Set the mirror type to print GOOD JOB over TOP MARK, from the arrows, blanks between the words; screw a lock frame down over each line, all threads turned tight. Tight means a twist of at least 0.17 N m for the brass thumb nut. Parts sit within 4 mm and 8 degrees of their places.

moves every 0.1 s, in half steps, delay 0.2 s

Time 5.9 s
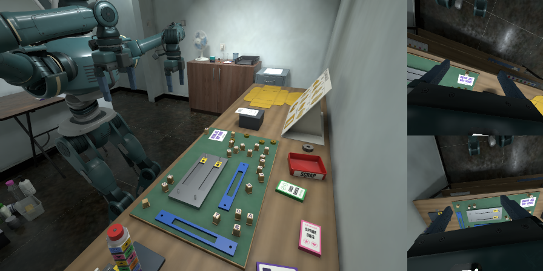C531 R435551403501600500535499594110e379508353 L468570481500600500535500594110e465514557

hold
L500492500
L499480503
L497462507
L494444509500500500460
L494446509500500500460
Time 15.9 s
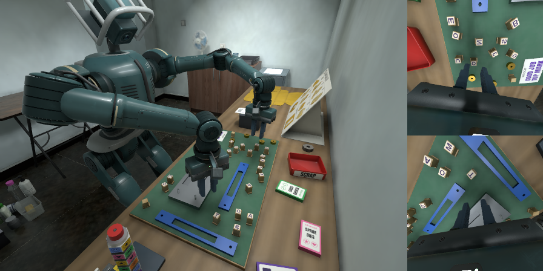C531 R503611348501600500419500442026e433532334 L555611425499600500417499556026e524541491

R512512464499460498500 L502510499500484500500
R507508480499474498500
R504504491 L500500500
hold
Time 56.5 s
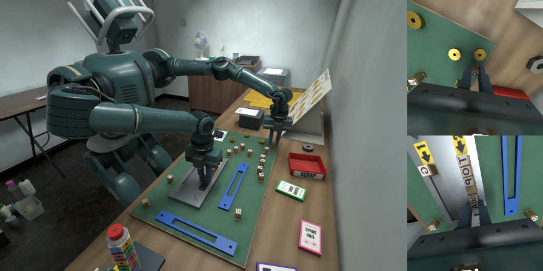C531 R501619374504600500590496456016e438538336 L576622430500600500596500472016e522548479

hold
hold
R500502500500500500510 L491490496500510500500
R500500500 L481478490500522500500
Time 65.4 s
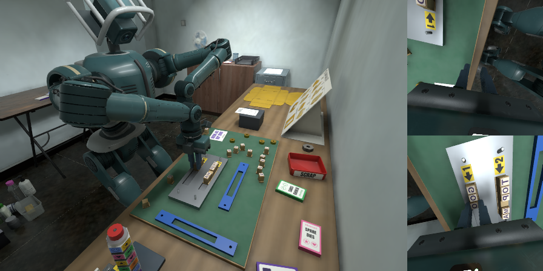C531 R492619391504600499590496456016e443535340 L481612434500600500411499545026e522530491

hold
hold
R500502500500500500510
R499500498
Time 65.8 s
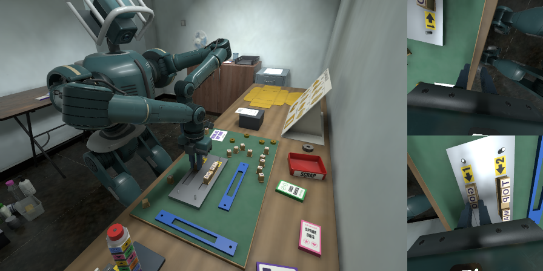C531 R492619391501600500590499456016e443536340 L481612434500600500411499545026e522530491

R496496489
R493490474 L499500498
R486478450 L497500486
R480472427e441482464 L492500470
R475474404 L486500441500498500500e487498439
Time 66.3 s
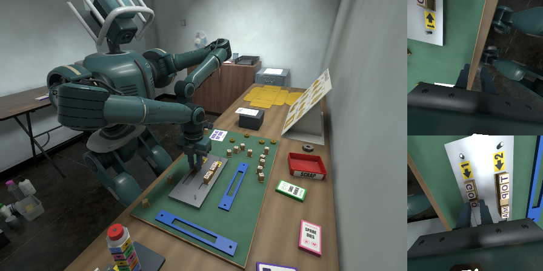C531 R491617387501600500590499456026e438535337 L481612433500600500411499545026e522530490

R471480393 L481500412500496500500
R468490385 L476502390500496500500
R468498385 L473504380500494500500
R469500387 L472506376500494500500
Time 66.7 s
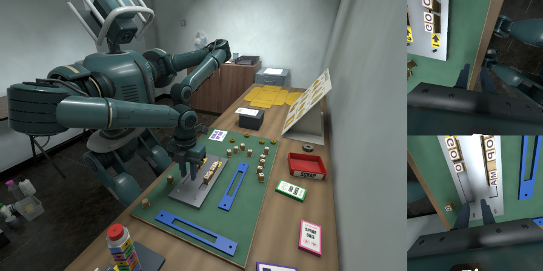C531 R485612366501600500590499456026e420534328 L478612418500600501410499543026e517532473

R470500391e436510483 L473506378499494498500
R474500403e449506490 L475506388
R477500417e459506493 L478504402497496499500
R484500442 L485502431
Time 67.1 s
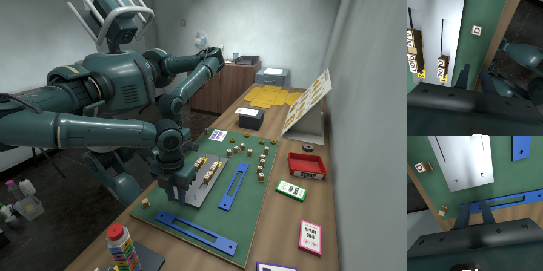C531 R477612341501600500590499456026e405536324 L471613391500600501408500539026e505537451

R491500466 L493502458498498501500
R497500486 L499502482
R500500496
L500500500
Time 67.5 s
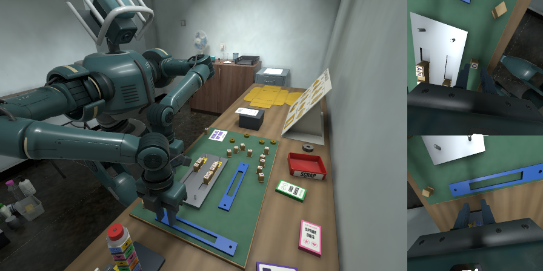C531 R474612330501600500590499456026e401537323 L468614378499600501407499537026e499540444

hold
hold
L501504502
L503510501
L502518499
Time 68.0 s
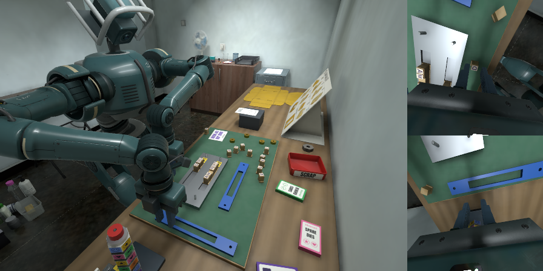C531 R474612329501600500590499456026e401537323 L468614378500600500407499537026e499540444

L500524500
L498526501
L500524500
L500516500
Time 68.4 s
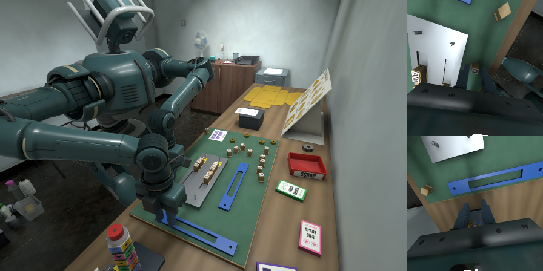C531 R474612329501600500590499456026e401537323 L468619378500600500407499537026e499543443

L500510500
hold
hold
L500500500499500498474
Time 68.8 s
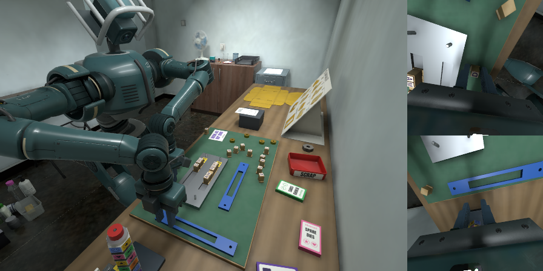C531 R474612329501600500590499456026e401537323 L468622378499600500407499537026e499544443

hold
hold
hold
hold
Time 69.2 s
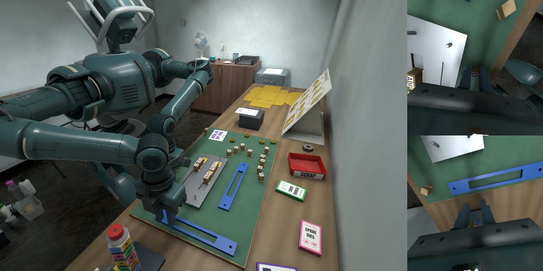C531 R474612329501600500590499456026e401537323 L468622378500600500407500537016e499544443

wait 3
L510488510
L522474524
L539458542501502502500
R499500503500498500500 L552448553501504502500
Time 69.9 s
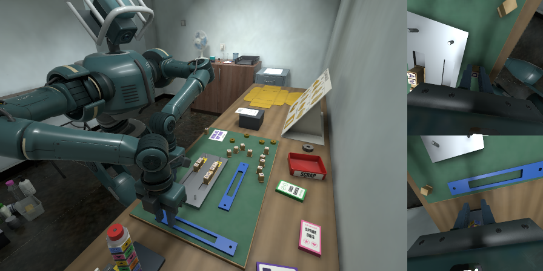C531 R474612329501600500590499456026e401537323 L470619380500600500407500537016e501542446

R489500513500486500500 L560454554500506500500
R476500527500470500500 L556470544502506499500
R456502549500446500500 L548486524502506499500
R437506569500426500500 L539496504500506500500
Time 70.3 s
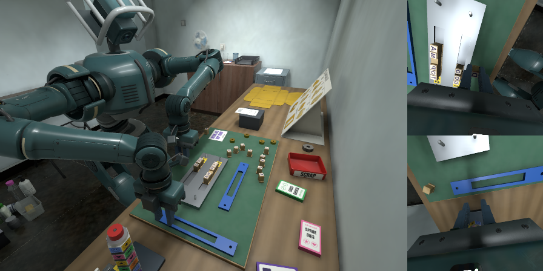C531 R472612333501600500594499466026e399538323 L483610391500600500409500541016e511536458

R431508574500420500500 L528502485500504500500
R434508571500422500500e460508502 L518502474500504500500
R453506551500442500500 L507502476
R473502533501466502500 L504500482
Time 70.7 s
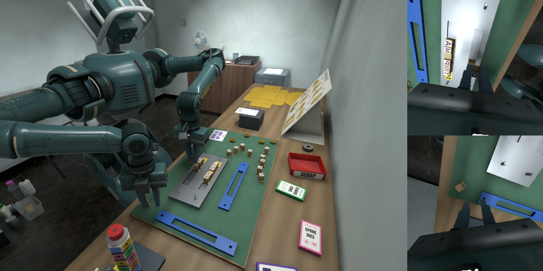C531 R458613348502600500597499524026e389540323 L489609389500600500410500544016e511537459

R486502517501484502500 L501500490
hold
hold
hold
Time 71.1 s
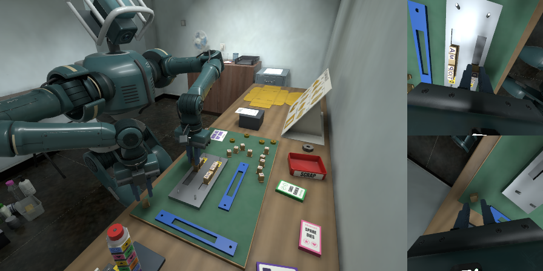C531 R454614353501600500592499540026e387541323 L490609386500600500410500544016e510538457

L500500500
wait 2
R499504498 L500506500499500498500
R499512498 L500514500497500495500
R500520500 L501522502496500493500
R500526500 L499528503498500492500
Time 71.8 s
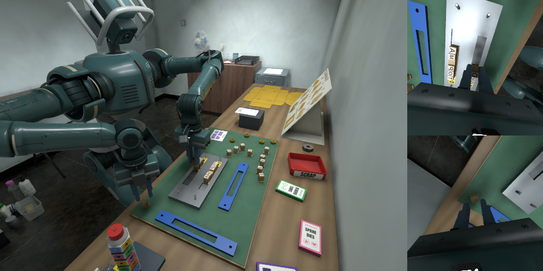C531 R454615353501600500592499540026e387541323 L490610386501600499410501544016e510538457

R499526498 L501528502499500494500
R500524500e504514498 L498524501
R500518500e504516500 L500516500
R500510500500500500474 L501512502e498500496
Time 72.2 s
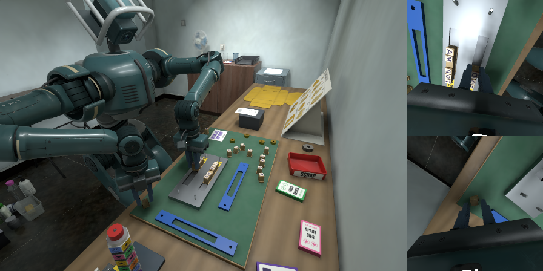C531 R454620353501600500592499540026e388543322 L490616387506600497411506544016e510539456

R500504500 L499506503
L496504502499500498500
L496504502
L496504505501500502500
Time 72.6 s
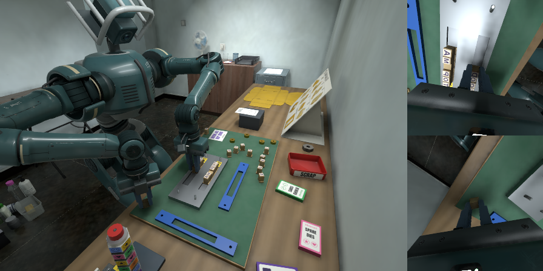C531 R454622353501600500592499540016e388544322 L489618387506600497411507544016e510539456

L497506504503500505500
L501504502504500507500
L503504501505500509500
L503504501502500508500
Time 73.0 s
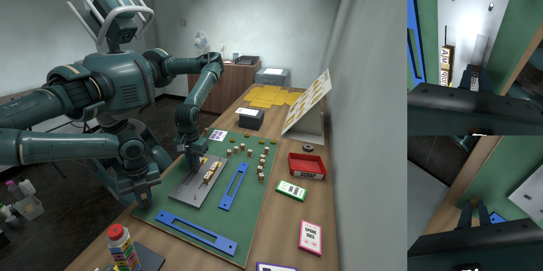C531 R454622353501600500592499540016e388544322 L489619388505600498411505544016e510540456

L503504501500500504500
L503502501501500502500
hold
hold
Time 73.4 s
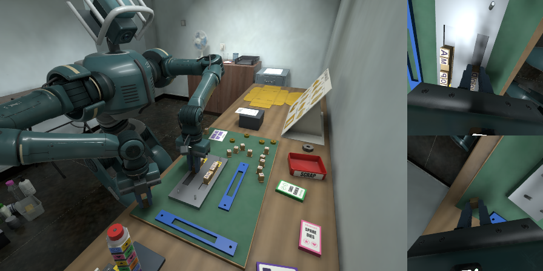C531 R454622353501600500592499540016e388544322 L489619388499600499410500545016e511542457

R500490500 L500502500502500499510
R500476500 L502500499
R500456500 L502494499
R498444501 L500486500
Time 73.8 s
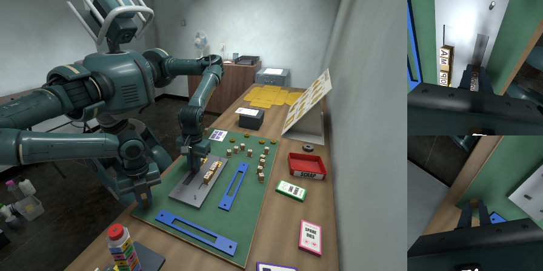C531 R454620353501600500592499540016e387543323 L489620388499600501410499544024e510542456

R498452501 L502476504
R503472501 L508472507
R513488511500510500500 L526476518500496500500
R530496525500522500500 L546482534500492500500
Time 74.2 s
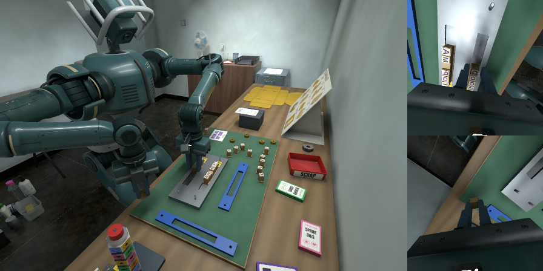C531 R454610353501600500592499540016e385542323 L490616388500600500410500544026e511539458

R553500546500536500500 L570492553500488500500
R574500564500552500500 L588498568500486500500
R588500577500562500500e634470524 L598500574500484500500
R595500585500568500500 L602500576500482500500
